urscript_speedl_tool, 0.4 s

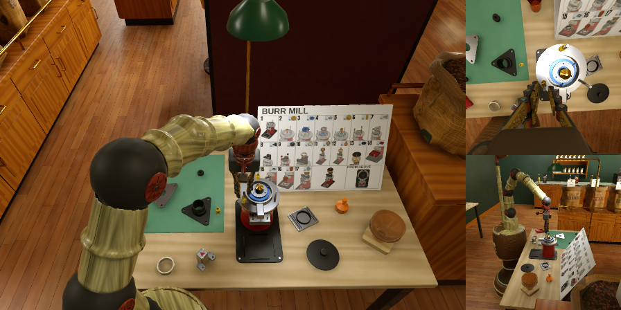R 26 846 603, 1 100 1, 100 -1 -2, 21. Base. Camera 1084, -1 75 67, 100 1 0

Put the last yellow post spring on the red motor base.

speedl(in_tool([-0.012, -0.064, -0.044, -0.01, 0.00, 0.64]), a=5)
rq_move(193)
set_base([0.000, 0.000, 0.000])
